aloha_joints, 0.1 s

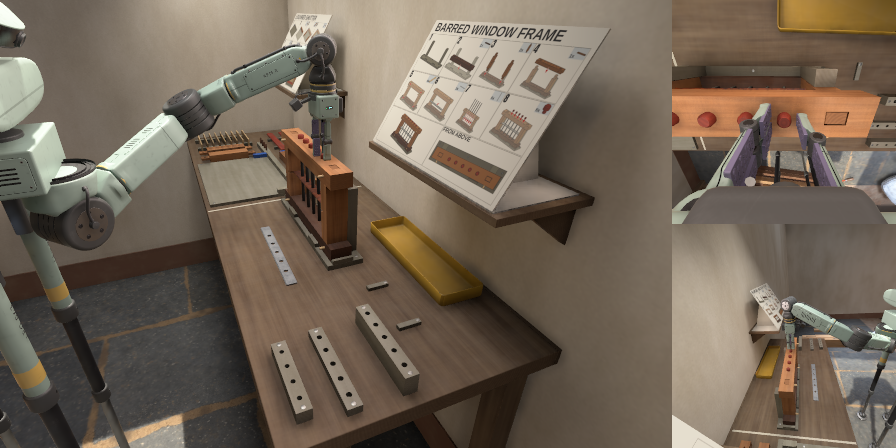R joints -44 112 75 63 -105 -112 -26, 802 91 286, 0 0 -100, 0 -100 0, 32. Torso joints 606. Base. Camera 444 -871 622, 33 81 -48, 93 -38 0
[-0.760, 1.957, 1.317, 1.106, -1.824, -1.955, -0.447, 0.27, 0.606, 0.000, 0.000, 0.000]

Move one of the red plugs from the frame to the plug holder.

[-0.760, 1.957, 1.317, 1.105, -1.823, -1.955, -0.446, 0.09, 0.606, 0.000, 0.000, 0.000]
